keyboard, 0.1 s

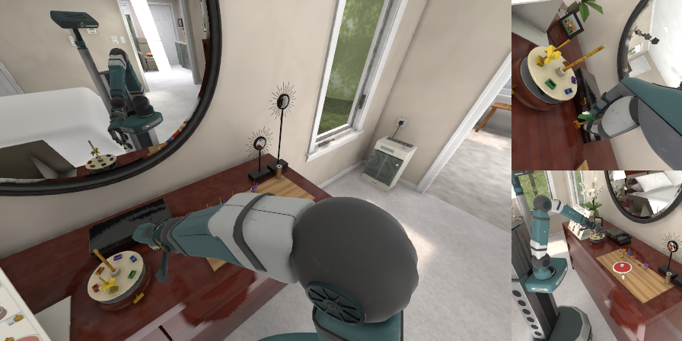R -309 532 332, -14 93 35, -94 -24 24, 7, tips 16 35 125, 20 58 125, 4 57 126. Base. Camera 675, 0 60 80, 100 0 0

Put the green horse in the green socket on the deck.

> a17 r1 s17 q2 x7
